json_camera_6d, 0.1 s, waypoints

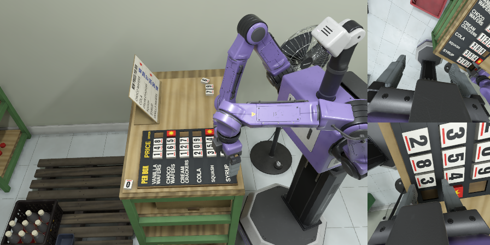R 187 55 1533, 4 66 75, -100 4 2, 54. L 137 121 1033, 5 66 75, -35 -69 63, 94. Base. Camera 1262, -5 -66 -75
{"right": {"position": [0.187, 0.055, 1.533], "rotation": [0.011, 0.749, -0.663, -0.999, 0.035, 0.023], "gripper": 0.054}, "left": {"position": [0.137, 0.121, 1.033], "rotation": [-0.934, 0.294, -0.201, -0.353, -0.689, 0.633], "gripper": 0.094}, "base": [0.000, 0.000, 0.000]}

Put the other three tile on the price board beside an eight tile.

{"right": {"position": [0.155, -0.030, 1.557], "rotation": [0.011, 0.749, -0.662, -0.999, 0.035, 0.024], "gripper": 0.054}, "left": {"position": [0.137, 0.121, 1.034], "rotation": [-0.934, 0.293, -0.202, -0.353, -0.688, 0.634], "gripper": 0.094}, "base": [-0.001, 0.000, 0.001]}
